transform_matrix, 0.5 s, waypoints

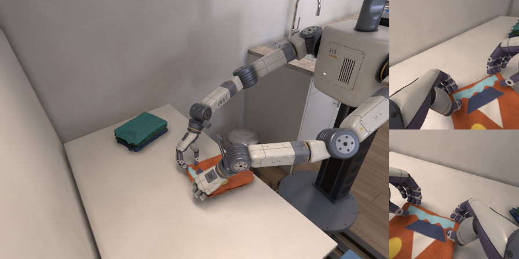R 770 -72 837, -4 37 -93, 100 0 -5, 28, tips 15 25 124, 21 69 125, 4 68 125, -12 68 122, -27 70 109. L 770 58 835, -6 -37 -93, -100 0 6, 27, tips 15 -26 124, 21 -68 125, 4 -68 125, -13 -68 121, -28 -70 109. Base. Camera 995 636 1567, -27 -76 -59, -92 39 -8
right matrix: 0.019 0.999 -0.043 0.770 0.930 -0.002 0.368 -0.072 0.368 -0.047 -0.929 0.837; gripper: 0.028; thumb: 0.015 0.025 0.124; index: 0.021 0.069 0.125; middle: 0.004 0.068 0.125; ring: -0.012 0.068 0.122; little: -0.027 0.070 0.109
left matrix: 0.019 -0.998 -0.056 0.770 -0.928 0.003 -0.371 0.058 0.371 0.059 -0.927 0.835; gripper: 0.027; thumb: 0.015 -0.026 0.124; index: 0.021 -0.068 0.125; middle: 0.004 -0.068 0.125; ring: -0.013 -0.068 0.121; little: -0.028 -0.070 0.109
base: 0.000 0.000 0.000

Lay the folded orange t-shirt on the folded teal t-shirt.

right matrix: -0.053 0.990 0.133 0.795 0.928 0.000 0.372 -0.071 0.368 0.143 -0.919 0.839; gripper: 0.046; thumb: 0.015 0.016 0.124; index: 0.021 0.077 0.125; middle: 0.004 0.078 0.125; ring: -0.012 0.078 0.122; little: -0.027 0.080 0.109
left matrix: -0.053 -0.991 0.122 0.795 -0.927 0.003 -0.374 0.058 0.371 -0.133 -0.919 0.838; gripper: 0.045; thumb: 0.015 -0.017 0.124; index: 0.021 -0.077 0.125; middle: 0.004 -0.077 0.125; ring: -0.013 -0.078 0.121; little: -0.028 -0.080 0.109
base: 0.000 0.000 0.001
